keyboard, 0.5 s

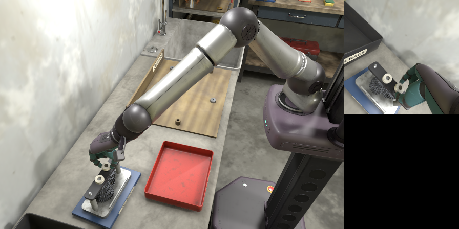R -199 698 514, 0 100 1, -99 0 12, 12, tips 14 28 124, 15 66 125, 7 45 63, -11 43 55, -22 42 51. Base. Camera 1697, 1 68 73, 100 -1 0

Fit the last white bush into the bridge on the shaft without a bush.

> f7 x12
